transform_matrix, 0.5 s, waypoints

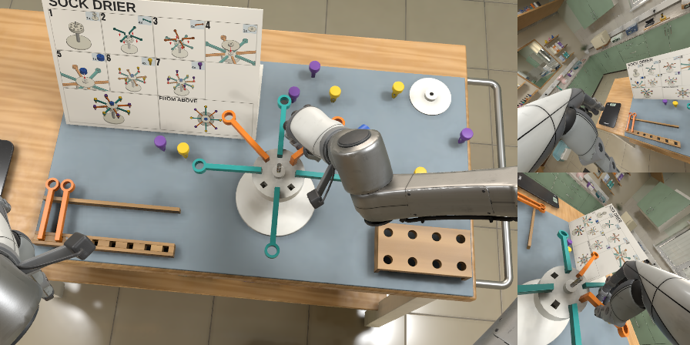R 518 -503 190, 6 -19 -98, 100 1 6, 5, tips 17 39 134, 25 60 135, 6 61 136, -11 56 130. L 559 -49 483, 0 0 -100, -100 0 0, 104, tips 9 10 133, 25 -112 135, 6 -113 135, -11 -113 131. Base. Camera 258 -165 1165, 27 -23 -94, -64 -77 1
right matrix: 0.002 0.998 0.059 0.518 0.983 0.009 -0.185 -0.503 -0.185 0.058 -0.981 0.190; gripper: 0.005; thumb: 0.017 0.039 0.134; index: 0.025 0.060 0.135; middle: 0.006 0.061 0.136; ring: -0.011 0.056 0.130
left matrix: 0.000 -1.000 -0.002 0.559 -1.000 0.000 0.002 -0.049 -0.002 0.002 -1.000 0.483; gripper: 0.104; thumb: 0.009 0.010 0.133; index: 0.025 -0.112 0.135; middle: 0.006 -0.113 0.135; ring: -0.011 -0.113 0.131
base: 0.000 0.000 0.000

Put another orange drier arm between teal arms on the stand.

right matrix: -0.001 0.998 0.057 0.518 0.983 0.011 -0.185 -0.503 -0.185 0.056 -0.981 0.188; gripper: 0.000; thumb: 0.013 0.055 0.129; index: 0.024 0.052 0.132; middle: 0.007 0.056 0.134; ring: -0.011 0.057 0.131
left matrix: 0.000 -1.000 -0.001 0.559 -1.000 0.000 0.001 -0.049 -0.001 0.001 -1.000 0.483
base: 0.000 -0.001 0.000
